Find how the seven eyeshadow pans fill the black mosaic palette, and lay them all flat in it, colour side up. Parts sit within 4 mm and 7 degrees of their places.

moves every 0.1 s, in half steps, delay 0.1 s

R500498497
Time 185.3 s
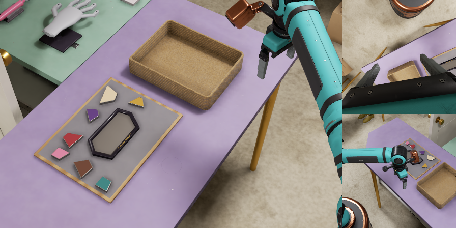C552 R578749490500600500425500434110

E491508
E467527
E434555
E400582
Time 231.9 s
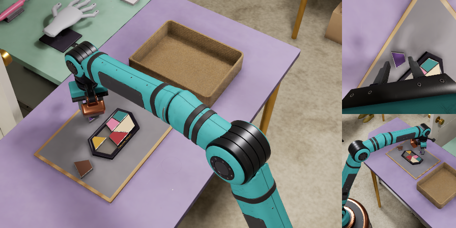C552 R443815502500600500596500527049

R502516499
R502508499
R502502499
hold
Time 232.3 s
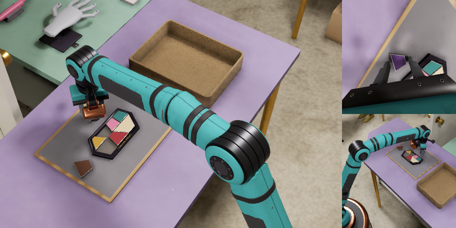C552 R443818502500600500596500527049

hold
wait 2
R500498500500500500481
hold
hold
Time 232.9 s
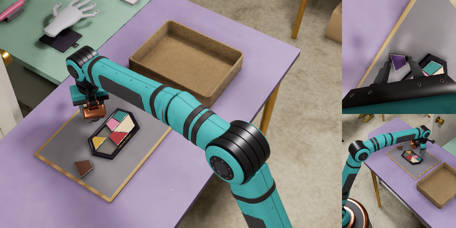C552 R443818502500600500596500527048

R502496499
R502490499
R502482499
R503472497500502500500
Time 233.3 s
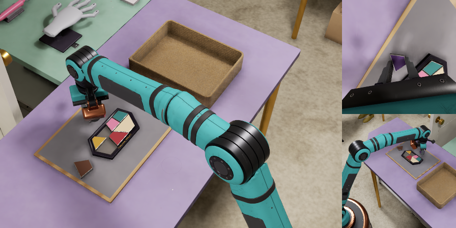C552 R443818502500600500596500527034

R507466491500510500500
R514466479500528500500
R525472459500552500500
R534484442500572500500
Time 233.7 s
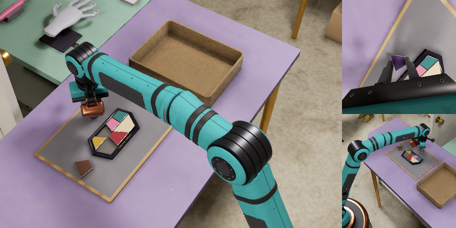C552 R444813500500600500598500520034

R540492430500586500500
R539502431498584500500
R534506439498574500500
R526508456498556501500
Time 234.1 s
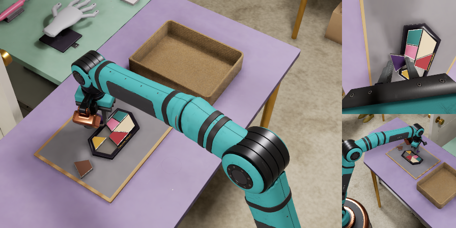C552 R450812488500600500595500470034

R516504473500534500500
R508500486500516500500
R504500495500506500500
hold
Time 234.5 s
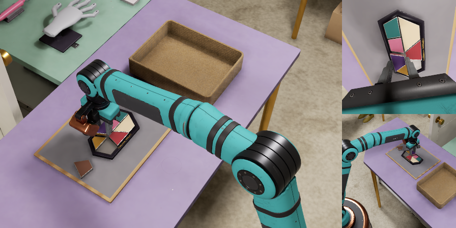C552 R454813482500600500584500445034

hold
R502496499
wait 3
R503498501
R504502499
R504506499
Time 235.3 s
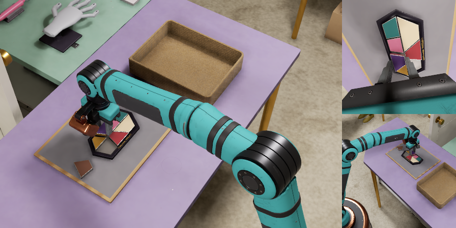C552 R454813482500600500583500445034

R503508501
R502508499
R502508499
R502508499
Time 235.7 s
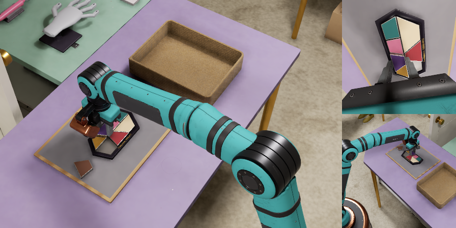C552 R454815482500600500583500445034

hold
hold
R502498499
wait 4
R502498499500500500515
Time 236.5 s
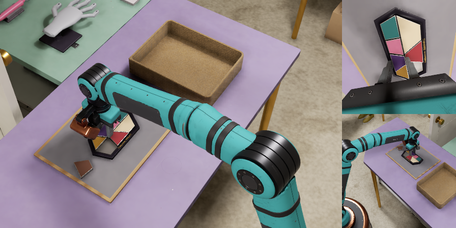C552 R454816482500600500583500445034

hold
hold
hold
R503492501
R503484501
